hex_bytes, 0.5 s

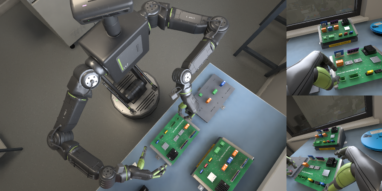R 11 738 -85, 55 52 65, 76 -1 -65, 96, tips 15 -12 123, 21 106 124, 4 106 125, -13 107 122, -28 104 102. L 158 762 111, -25 89 -38, -81 2 59, 6, tips 15 -32 124, 16 -62 125, 7 -44 74, -10 -40 66, -22 -39 60. Base. Camera 842, -6 96 28, 100 6 0

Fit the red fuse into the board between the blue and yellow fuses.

80080080080080080000080080080080080080080080080080080080080080080036874071F7DD8227E9EE8800800800800800800800800800800800800800800800800800800
